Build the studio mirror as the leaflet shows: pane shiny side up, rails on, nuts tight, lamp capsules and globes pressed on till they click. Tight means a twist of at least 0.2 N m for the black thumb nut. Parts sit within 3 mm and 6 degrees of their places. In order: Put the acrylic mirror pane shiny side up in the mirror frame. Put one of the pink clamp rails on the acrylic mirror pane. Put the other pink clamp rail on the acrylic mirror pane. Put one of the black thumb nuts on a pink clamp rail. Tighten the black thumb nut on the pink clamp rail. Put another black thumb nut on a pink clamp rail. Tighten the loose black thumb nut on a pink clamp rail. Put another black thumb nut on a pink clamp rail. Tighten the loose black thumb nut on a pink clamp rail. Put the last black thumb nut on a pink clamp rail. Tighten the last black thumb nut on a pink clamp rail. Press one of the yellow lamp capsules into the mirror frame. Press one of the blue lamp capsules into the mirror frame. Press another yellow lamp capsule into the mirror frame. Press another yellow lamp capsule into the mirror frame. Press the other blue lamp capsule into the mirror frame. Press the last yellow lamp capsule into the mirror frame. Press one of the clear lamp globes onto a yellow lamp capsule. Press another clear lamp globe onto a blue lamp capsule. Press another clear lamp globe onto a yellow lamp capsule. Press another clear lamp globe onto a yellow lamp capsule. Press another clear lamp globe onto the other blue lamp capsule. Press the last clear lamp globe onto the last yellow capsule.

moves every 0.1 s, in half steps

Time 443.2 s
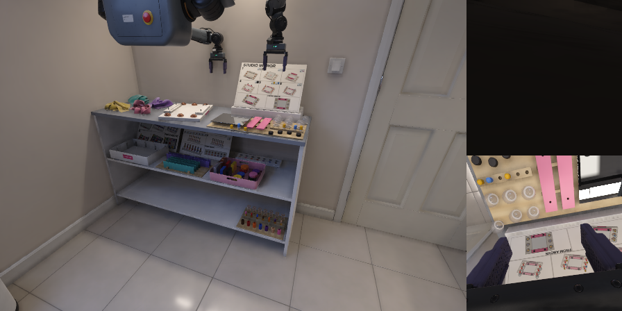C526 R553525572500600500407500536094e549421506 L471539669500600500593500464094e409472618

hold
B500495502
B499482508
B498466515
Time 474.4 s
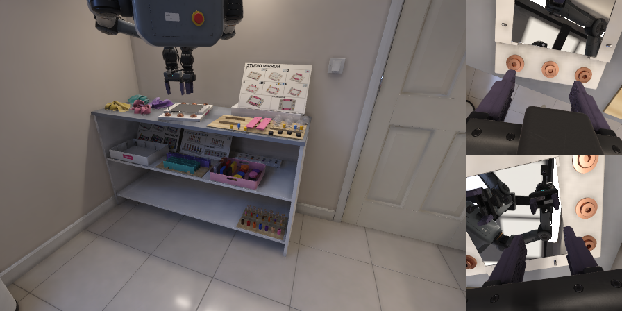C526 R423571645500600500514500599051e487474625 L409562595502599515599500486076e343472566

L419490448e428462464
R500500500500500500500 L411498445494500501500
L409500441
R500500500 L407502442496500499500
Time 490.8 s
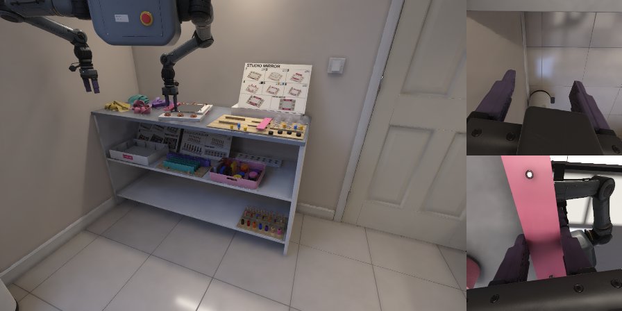C526 R393591631500600500599500487045e454485615 L285562597500600500586500448076e252461540

hold
hold
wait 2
R502480501
R503458500
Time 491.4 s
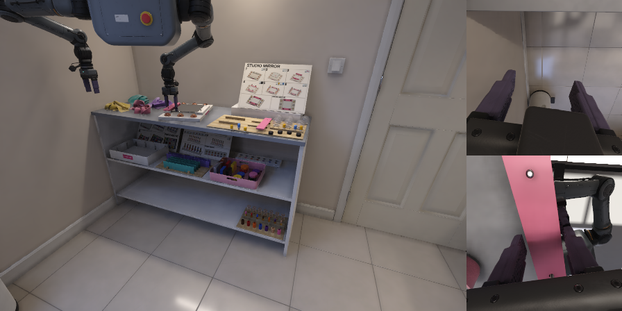C526 R393590631500600499599500487052e455484616 L284562597500600500586500448076e252461540

R510438497
R522432489e535458513
R545450478498502499500e553464508
R565472467
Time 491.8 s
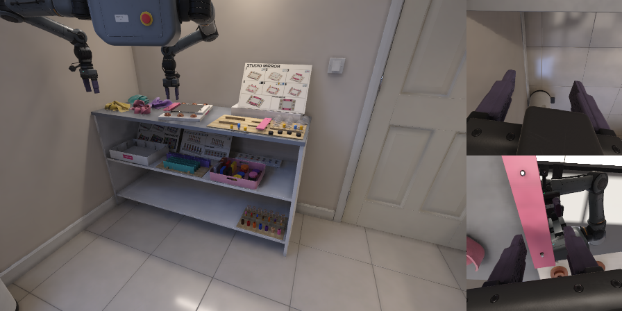C526 R396578629500600500599500487052e463476618 L284562597500600500586500448076e252461540

R582490460500504500500
R593498455500506500500
R598500451
R596500450498504499500
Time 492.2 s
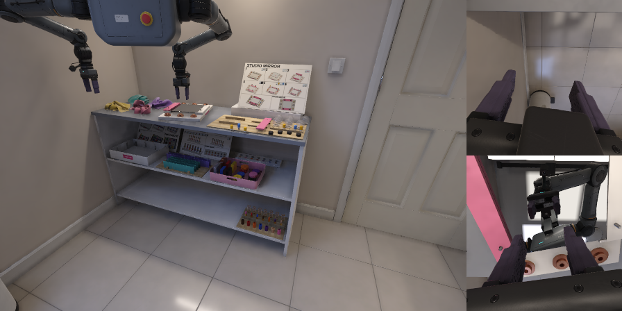C526 R415575620500600500599500483052e484475615 L285562597500600500586500448076e252461540

R598502451500504500500
R599502450500504500500
R598500451498504499500e593486451
R597500453498504499500e589486443
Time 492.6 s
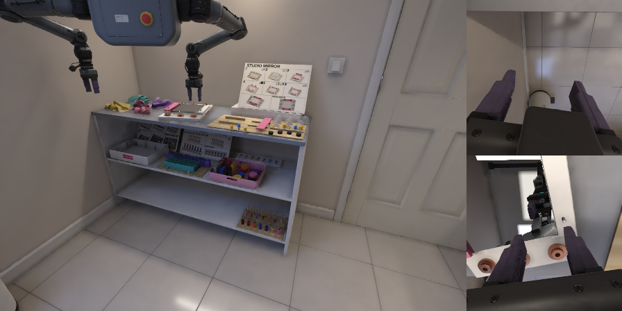C526 R439575608500600500598500480052e505473605 L285562597500600500586500448076e252461540

R597500453500504500500e593486431
R598502451500506500500e590486421
R598500451e585486411
R598500451500504500500e581482398
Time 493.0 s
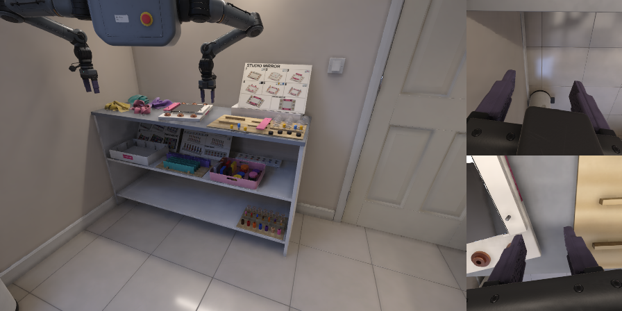C526 R461575598500600500597500477052e525470588 L284562597500600500586500448076e252461540

R598500451500504500500
R598500451500504500500
R598502451500506500500
R596502450
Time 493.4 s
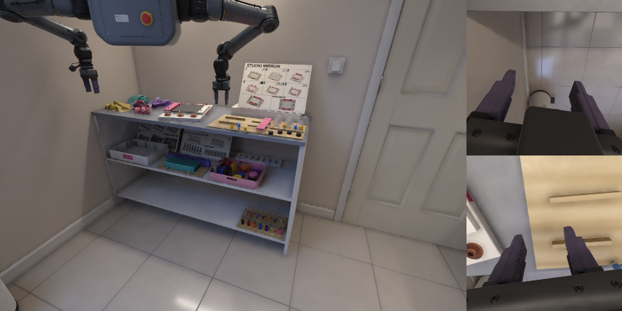C526 R483575588500600500596500473052e540466561 L284562597500600500586500448076e252461540

R598500451498504499500
R598500451500504500500
R598500451500504500500
R598500451500506500500e494482383
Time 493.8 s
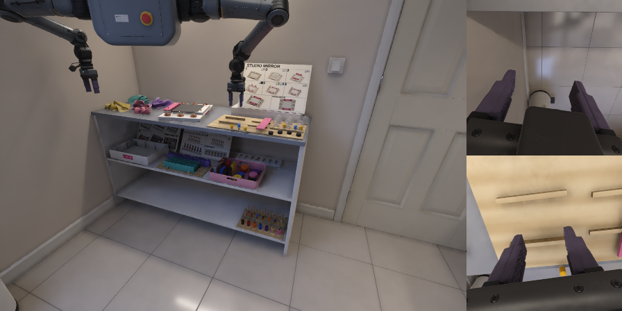C526 R505575577500600500596500470052e545461533 L285562597500600500586500448076e252461540

R598500454e489484394
R594500453500504500500e484488408
R588500454500504500500
R578500462500504500500
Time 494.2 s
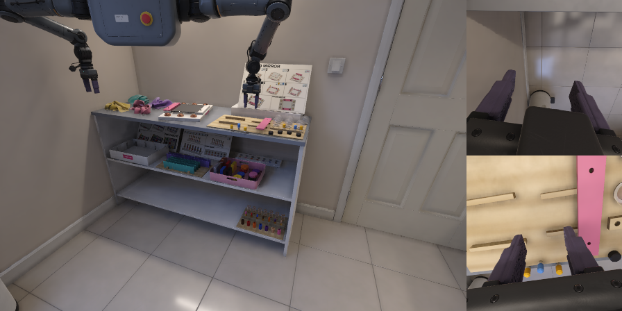C526 R523575568499600500595500467052e542458512 L285562597500600500586500448076e252461540

R563502469
R551502477501502498500
R545506478501502498500e494498481
R542510478500502500500e494502484
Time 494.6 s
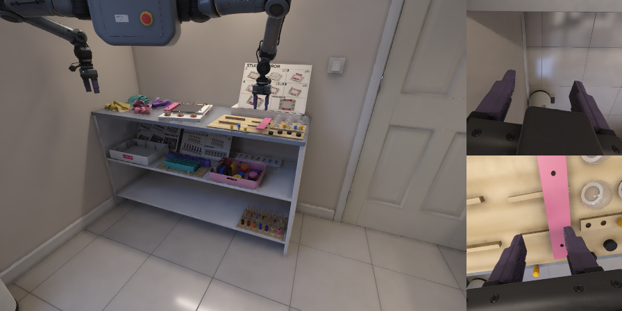C526 R537576562500600500594500466052e540456506 L284562597500600500586500448076e252461540

R532516486500502500500
R517518493
R508510496
hold
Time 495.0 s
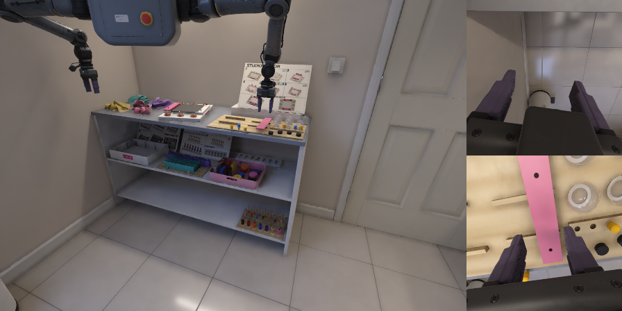C526 R543579559500600500594500465052e540457506 L284562597500600500586500448076e252461540

R500500500
hold
hold
hold
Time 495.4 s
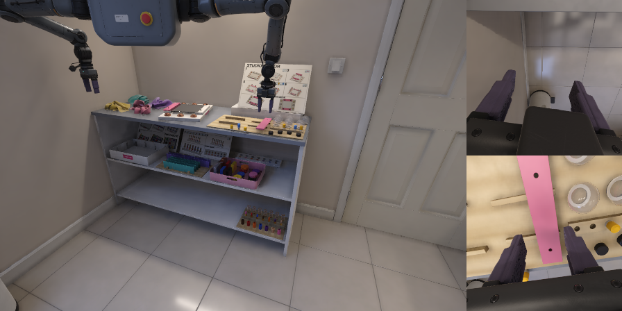C526 R543579559500600500594500465052e540457506 L284562597500600500586500448076e252461540

R500522497
R500546497
R501564498e517510559
R500570500e519508577
